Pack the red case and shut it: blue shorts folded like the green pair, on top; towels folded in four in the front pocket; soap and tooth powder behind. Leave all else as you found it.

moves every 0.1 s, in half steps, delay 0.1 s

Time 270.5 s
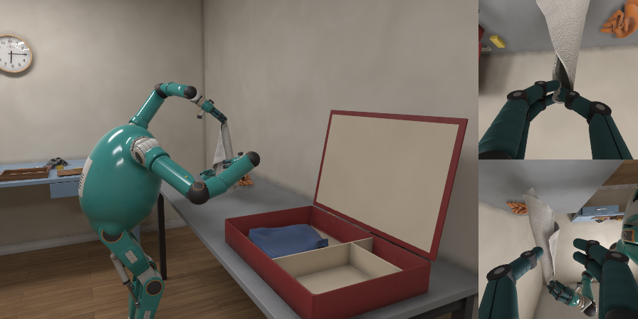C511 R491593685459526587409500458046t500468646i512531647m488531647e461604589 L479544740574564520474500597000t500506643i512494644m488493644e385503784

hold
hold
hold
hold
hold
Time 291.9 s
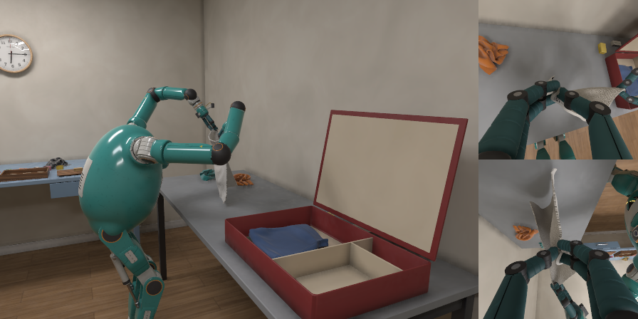C511 R482566704472576559409500458000t500494643i512507645m488507645e481567613 L465558752555583493527474407000t500505642i512494644m488493645e371510799

R504482493495500497500 L500500504493488512500
R502480492495498497500 L499498502493488512500m500516492
R502484492493500496500 L501500503492488514500
R504484493493500496500 L500500504492486514500
R504486493492500498500 L500500504493488512500
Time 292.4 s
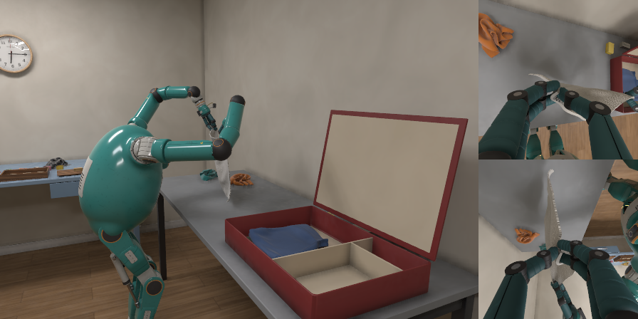C511 R483562702475580554409500458000t500494643i512507645m488507645e482563615 L465558753545589493541472413000t500505642i512494644m488493645e375510797

R502490497 L499500502496492507500
R500496500498500499500
hold
hold
hold
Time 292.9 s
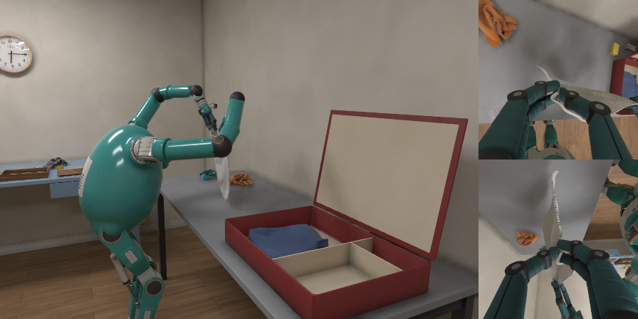C511 R484560701476582552410500457000t500494643i512507645m488507644e482561616 L464558753542591494547472416000t500505642i512494644m488493645e376509796

hold
hold
hold
hold
hold
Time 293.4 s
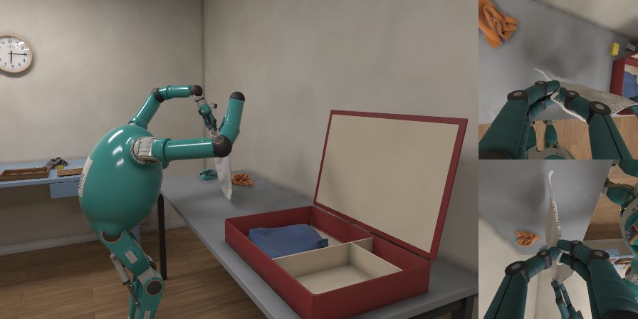C511 R484560701476582552410500457000t500494643i512507645m488507644e482561616 L464558753542591494547472416000t500505642i512494644m488493645e376509796

hold
hold
hold
hold
hold
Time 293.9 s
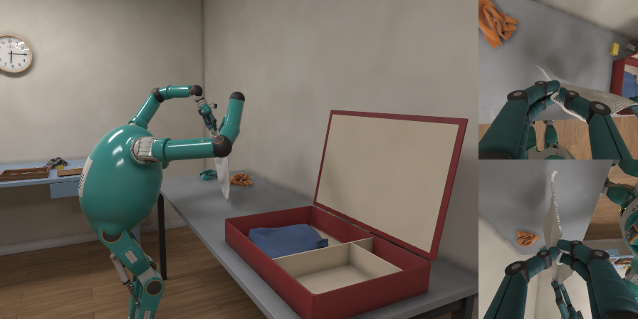C511 R484560701476582552410500457000t500494643i512507645m488507644e482561616 L464558753542591494547472416000t500505642i512494644m488493645e376509796

hold
hold
hold
hold
hold
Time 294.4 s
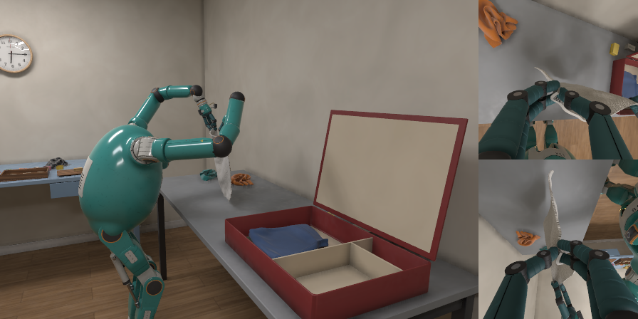C511 R484560701476582552410500457000t500494643i512507645m488507644e482561616 L464558753542591494547472416000t500505642i512494644m488493645e376509796

hold
hold
hold
hold
hold
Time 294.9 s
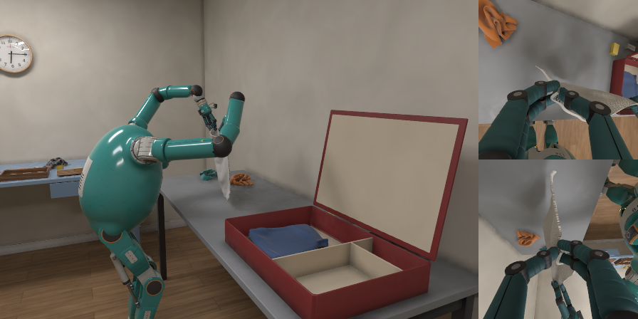C511 R484560701476582552410500457000t500494643i512507645m488507644e482561616 L464558753542591494547472416000t500505642i512494644m488493645e376509796

hold
hold
hold
hold
hold
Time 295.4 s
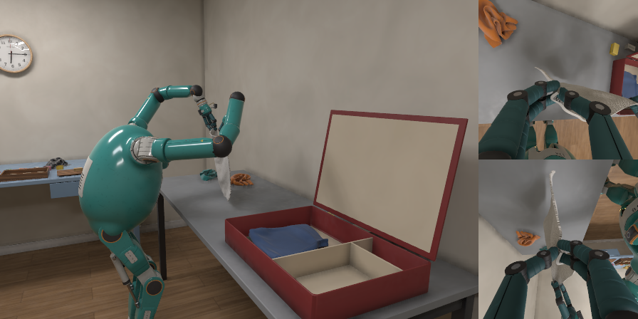C511 R484560701476582552410500457000t500494643i512507645m488507644e482561616 L464558753542591494547472416000t500505642i512494644m488493645e376509796

hold
hold
hold
hold
hold
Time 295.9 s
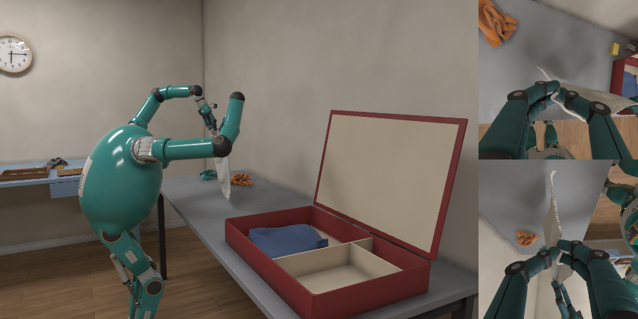C511 R484560701476582552410500457000t500494643i512507645m488507644e482561616 L464558753542591494547472416000t500505642i512494644m488493645e376509796

R491502492498500499500 L484504496496500502500
R481502485497500498500 L467508493493498505500
R476502482495500497500e493490480 L459508491491498504500
R476502482495500497500 L460508489491498504500
R476502482494500499500 L462508490491498504500
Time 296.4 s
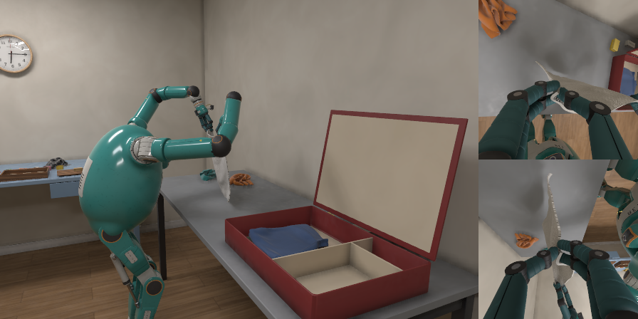C511 R479561698478584549409501458000t500494643i512507645m488507644e481560612 L456559751539591489549469419000t500505642i512494644m488493645e371510799

R477504480494500499500 L462510490493500505500
R479502481495500497500 L462508490493500505500
R476502482495498497500 L462508490493498505500
R475504483t500520488 L465510489494502506500
R475508488497500501500 L472510489497506505500
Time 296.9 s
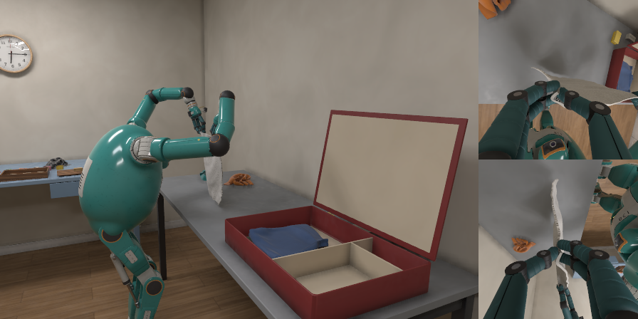C511 R472562693479587545410501457000t500494643i512507645m488507644e479559609 L446562748536592483550466421000t500505642i512494644m488493645e365513803

R475512488497500501500 L475512488500506504500e488498500
R475510488 L475512488500506504500
R473510487498500499500 L475510488500506504500
R473510487497500498500 L475510488500506504500
R475510488 L475510488499506506500
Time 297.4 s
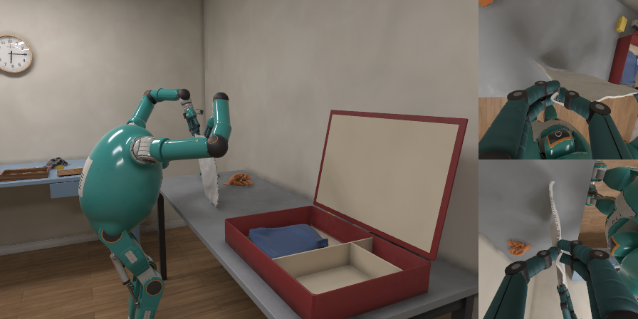C511 R465565689480588543410500457000t500494643i512507645m488507644e478559605 L439565745531593481547467418000t500505642i512494644m488493645e363513803

R478510490497500501500 L476512489499506506500
R490512494 L491512495499504502500
R502512501 L503512502
R510512506 L510512506
R514510508 L513510505
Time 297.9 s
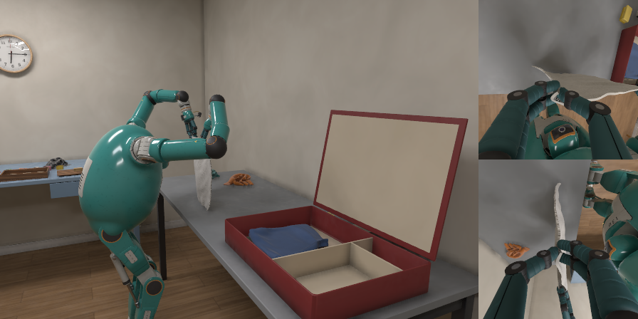C511 R464568689480588542410499457000t500494643i512507645m488507644e477561603 L437568744529594479545468417000t500505642i512494644m488493645e363514804

R520510509 L520510509499496502500
R527508513499500497500e504500509 L527508513498494503500
R531508515 L532506516498494503500
R531506515497500498500 L532506516496492502500
R531508515 L531508515496492502500
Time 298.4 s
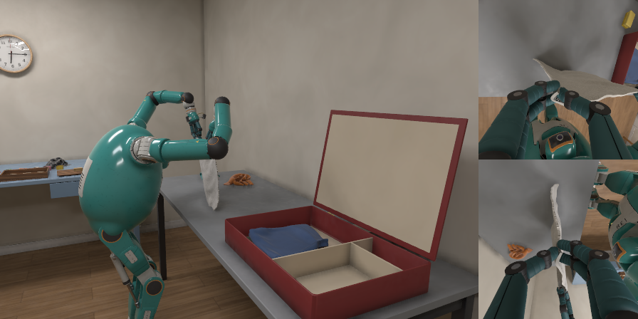C511 R471570692480589541410500457000t500494643i512507645m488507644e479561607 L444570747527594479550467420000t500505642i512494644m488493645e368515804

R531508515 L531508515495492504500
R531508513498500499500 L532508516497492505500e520498493
R533508514498500496500 L532508516498492503500
R536510518 L536510518498494503500
R537516519 L539514520495492504500
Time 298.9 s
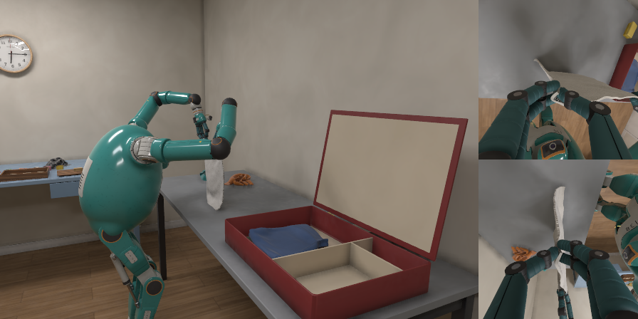C511 R480572696482590540410500457000t500494643i512507645m488506644e481563612 L453572752525594478557467425000t500505642i512494644m488493645e374515802

R542520519498500499500 L542518519494492506500
R542518519 L544518520497492505500
R541516521498502499500 L543518522497492505500
R537516519 L537516519497492505500
R524510511 L524510511498494503500
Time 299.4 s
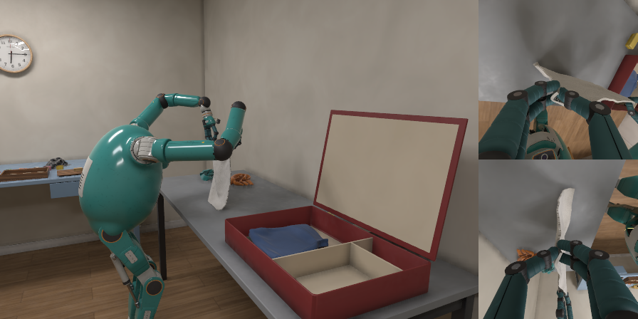C511 R491577701482591538409500458000t500494643i512507645m488506644e483565618 L464577757521595476564468430000t500505642i512494644m488493645e383519801

hold
hold
hold
hold
hold
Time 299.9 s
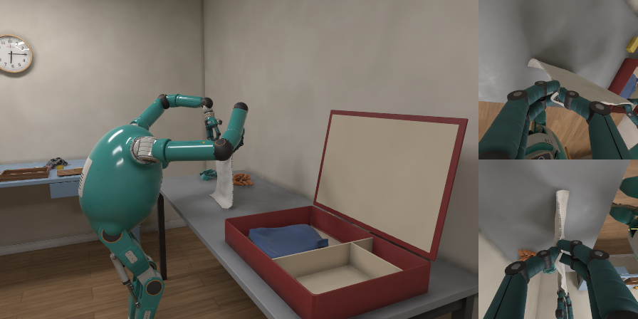C511 R491578702482591538409500458000t500494643i512507645m488506644e483565619 L465578757521595476565468431000t500505642i512494644m488493645e384519801

hold
R500500500
hold
hold
hold
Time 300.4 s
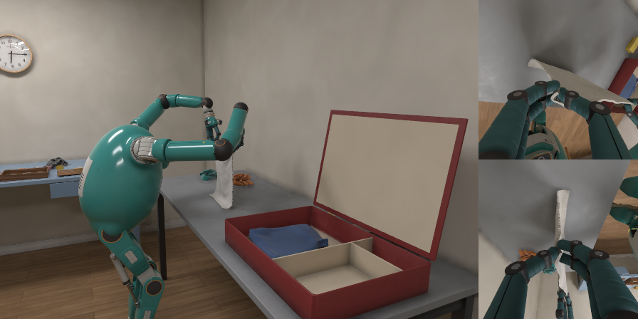C511 R492578702482591539409500458000t500494643i512507645m488506644e483565619 L465578757521595476565468431000t500505642i512494644m488493645e384519801

hold
hold
hold
hold
hold
hold
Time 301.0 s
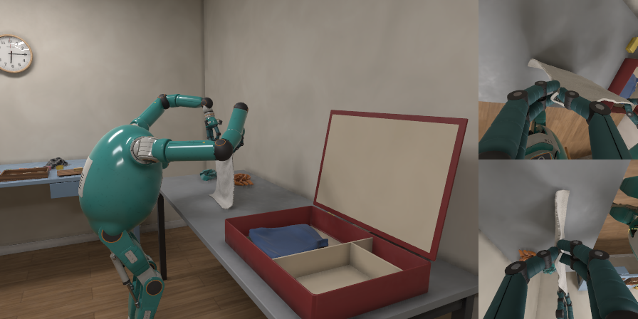C511 R492578702482591539409500458000t500494643i512506645m488506644e483565619 L465578757521595476565468431000t500505642i512494644m488493645e384519801

hold
hold
hold
hold
hold
hold
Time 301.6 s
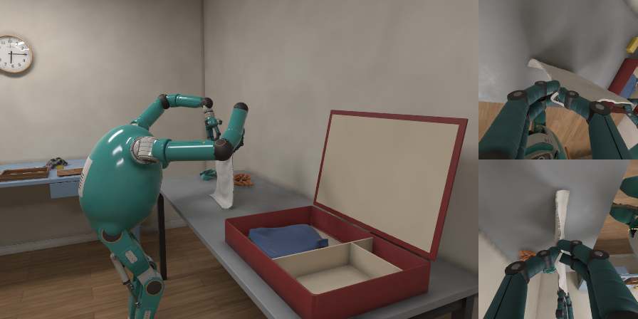C511 R492578702482591539409500458000t500494643i512506645m488506644e483565619 L465578757521595476565468431000t500505642i512494644m488493645e384519801

R518520508498500499500 L517518510497496501500
R535538515 L536538518496492502500e528514495
R543548522498500499500 L544550523498488503500e534516492
R541548521498500499500 L544546520498488503500e532518493
R538548517497500498500 L539546520499490502500
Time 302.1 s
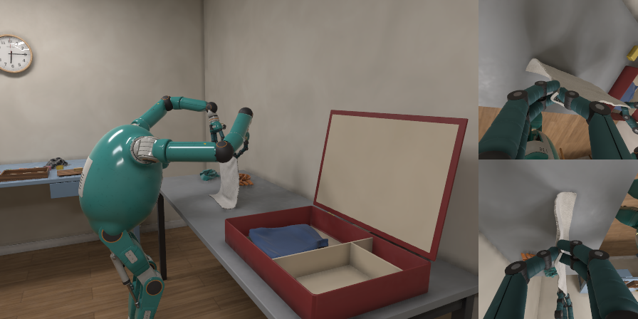C511 R500587706482591537409500458000t500494643i512506645m488506644e484569623 L474587761520595476571469437000t500505642i512494644m488493645e391523799

R535546515497500498500 L536544518499494502500
R534544517 L534544517497494501500
R534546517497500498500 L534546517498494499500
R534546517 L536546518500494500500
R534544517498500496500e500508521 L536546518500494500500
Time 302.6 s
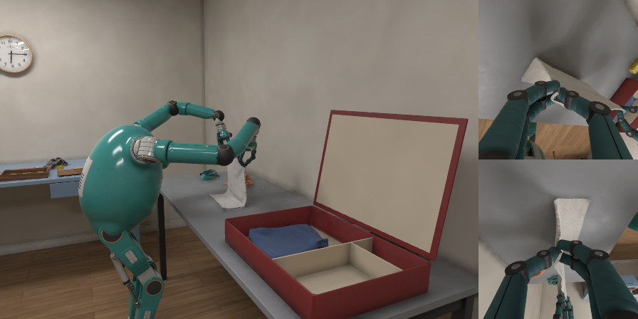C511 R509599710483592534410500457000t500494643i512506645m488506644e484573630 L483599766521595476574469441000t500505642i512494644m488493645e399530798

R533548514499500495500e500508516 L532546516500494500500
R531544513501502491500 L531544515501496498500
R529546514501502491500 L531546515502496497500
R529546514501502491500 L532544516501496494500
R529546514501502491500 L531546515502496497500
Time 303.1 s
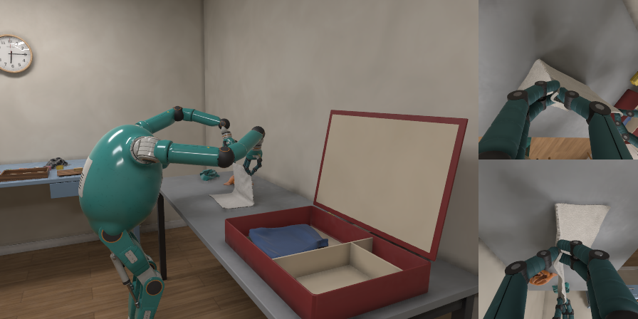C511 R518612714489593534409505458000t500494643i512506645m488506644e484577634 L492612770523594477576467444000t500505642i512494644m488493645e406539796

R529546514501502491500 L531546515502496497500e523526488
R529546514503502490500 L529546514503496495500
R525546512506502490500 L527546513503496490500
R524546511506502490500 L525546512503496490500
R524542511503502490500 L523542513504496493500
